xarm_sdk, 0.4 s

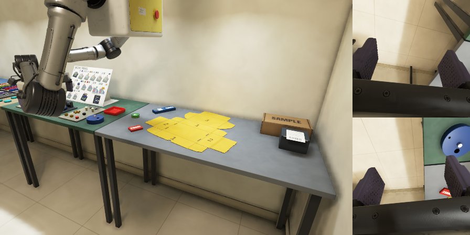R 449 18 220, 0 0 -100, 0 -100 0, 94. L 360 222 220, 0 0 -100, 0 -100 0, 94. Base. Camera -521 796 503, 33 -87 -37, -93 -36 2
right.set_servo_cartesian([448.7, 17.8, 220.4, -179.9, 0.0, 0.0])
right.set_gripper_position(850)
left.set_servo_cartesian([360.4, 222.1, 220.0, -179.9, 0.0, 0.0])
left.set_gripper_position(850)
base.move(0.0, 0.0, 0.0)

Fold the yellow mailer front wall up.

right.set_servo_cartesian([447.9, 17.4, 219.7, -180.0, 0.0, 0.0])
left.set_servo_cartesian([359.6, 221.5, 219.8, -180.0, 0.0, 0.0])
base.move(-30.7, 1.9, -14.5)
